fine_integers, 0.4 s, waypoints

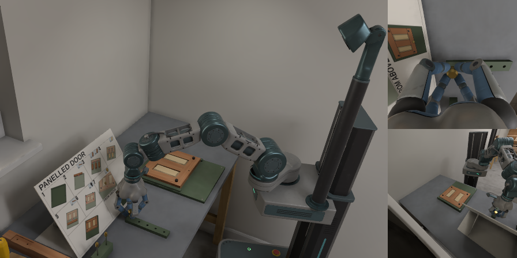R 652 269 852, 2 1 -100, -44 90 0, 20, tips 0 -20 157, 20 0 157, 0 19 157, -19 0 157. Base. Camera 418 1279 1850, 3 -86 -51, -99 -9 10
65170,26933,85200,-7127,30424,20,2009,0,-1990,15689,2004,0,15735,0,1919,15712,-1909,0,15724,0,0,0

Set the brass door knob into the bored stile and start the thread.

57953,14958,90075,-6863,25910,-82,512,0,-788,15154,129,0,14746,0,228,14818,-56,0,14753,-1,0,2
